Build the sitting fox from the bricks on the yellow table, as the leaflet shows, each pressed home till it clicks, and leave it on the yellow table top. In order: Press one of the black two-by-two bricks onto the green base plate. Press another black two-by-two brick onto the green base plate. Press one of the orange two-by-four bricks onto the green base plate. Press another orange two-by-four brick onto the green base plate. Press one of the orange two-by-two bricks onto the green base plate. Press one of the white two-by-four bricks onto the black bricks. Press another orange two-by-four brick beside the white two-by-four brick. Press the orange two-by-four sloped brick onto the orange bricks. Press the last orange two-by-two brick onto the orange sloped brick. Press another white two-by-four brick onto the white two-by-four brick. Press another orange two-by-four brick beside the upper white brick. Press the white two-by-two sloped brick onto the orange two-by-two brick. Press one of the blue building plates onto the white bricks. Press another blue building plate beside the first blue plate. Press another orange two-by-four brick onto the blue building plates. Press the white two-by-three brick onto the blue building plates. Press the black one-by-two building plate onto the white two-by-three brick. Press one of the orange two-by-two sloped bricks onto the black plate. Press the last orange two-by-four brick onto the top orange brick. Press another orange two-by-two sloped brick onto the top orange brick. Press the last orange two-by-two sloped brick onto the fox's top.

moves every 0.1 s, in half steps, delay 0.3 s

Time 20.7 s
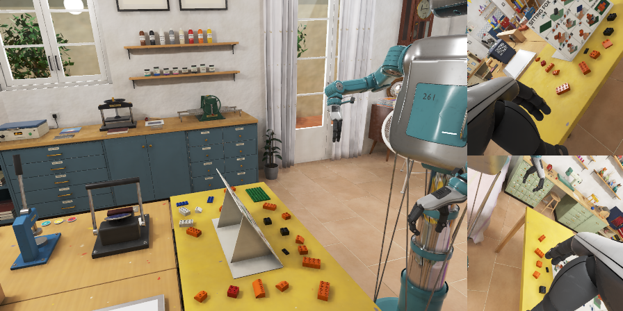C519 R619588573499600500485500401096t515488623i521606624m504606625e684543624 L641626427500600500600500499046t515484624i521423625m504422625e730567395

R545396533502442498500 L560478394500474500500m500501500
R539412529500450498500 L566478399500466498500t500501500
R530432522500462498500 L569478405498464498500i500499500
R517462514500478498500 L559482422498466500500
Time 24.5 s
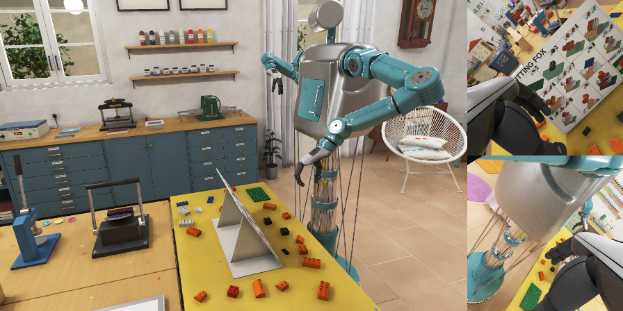C519 R564557706500600500529500404096t515488623i521606624m504606625e612542744 L565617507500600500598500520044t515483624i521424625m504424625e646532490

B507472496
B506479497
B504486497
B502492498
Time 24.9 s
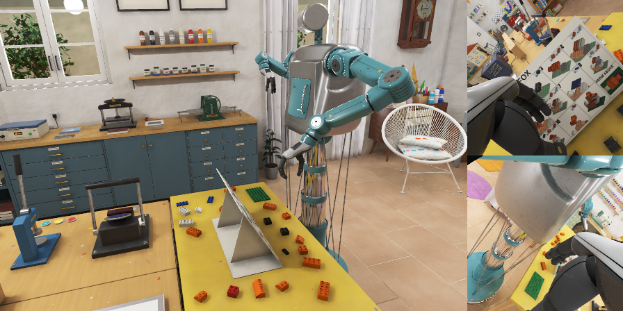C519 R557557722500600500527500404096t515488623i521606624m504606625e606542758 L554617523500600500598500518044t515483624i521424625m504424625e636532503

hold
hold
hold
hold
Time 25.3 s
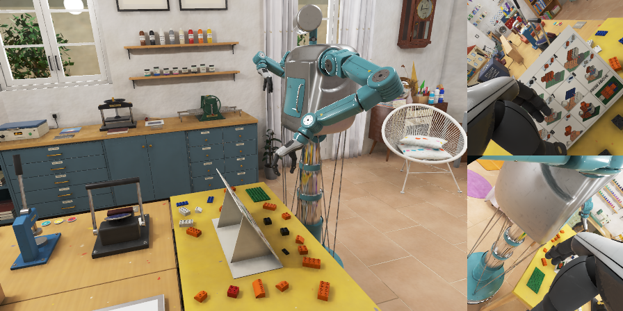C519 R555557727500600500526500404096t515488623i521606624m504606625e605542761 L551616528500600500598500518044t515483624i521424625m504424625e633532506

hold
R500502500 L500502500
R500508500e494520496 L500508500e500508500
R500518500e490536495 L500518500e500518500
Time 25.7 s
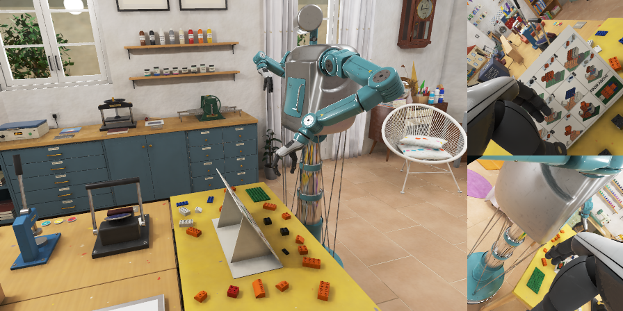C519 R555557727500600500526500404096t515488623i521606624m504606625e605542761 L551616528500600500598500518044t515483624i521424625m504424625e633532506

R498526500e492542497 L500528500e500528500
R500536500e496542498 L500536500e500538500
R500544500e500546498 L500544500e500546500
R500552500e504548496 L500554500e500554502
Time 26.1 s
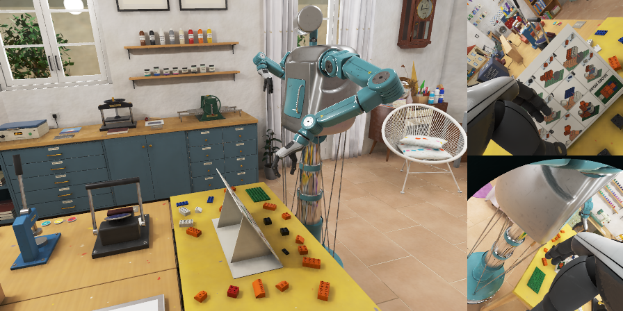C519 R555559727499600500526500404096t515488623i521606624m504606625e603548760 L551619528500600500598500518044t515483624i521424625m504424625e633535506

R500554500e506546496 L500554500e500554504
R500548500e504542498 L500548500e500548502
R500544500e500542500 L500542500e498542498
R500546500e500544498 L500546500e498544498
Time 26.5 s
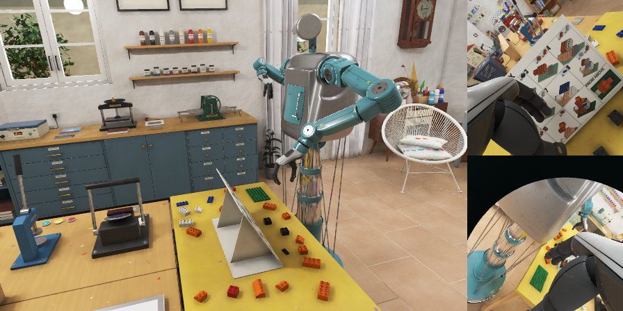C519 R555569727500600500526500404096t515488623i521606624m504606625e604558760 L551629528500600500598500518044t515483624i521424625m504424625e633546507

R500546500e500544498 L500548500e498544498
R500546500e500544498 L500546500e498544498
R500546500e500544498 L500544500e496542498
R500546500e500544498 L500546500e496542498
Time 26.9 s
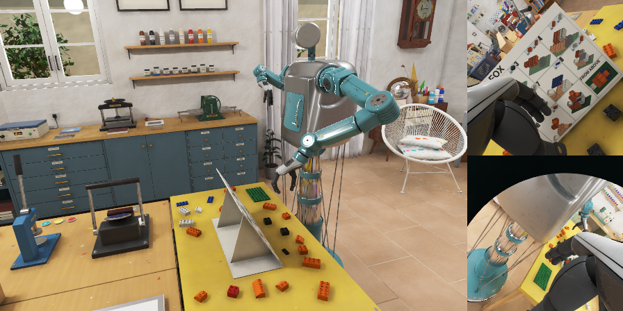C519 R555579727500600500526500404096t515488623i521606624m504606625e604567759 L551639528500600500598500518044t515483624i521424625m504424625e633555506

R500546500e500544498 L500546500e496542498
R500546500e500544498 L500546500e496542498
R500546500e500542498 L500546500e494540496
R500548500e502544496 L500548500e494542498
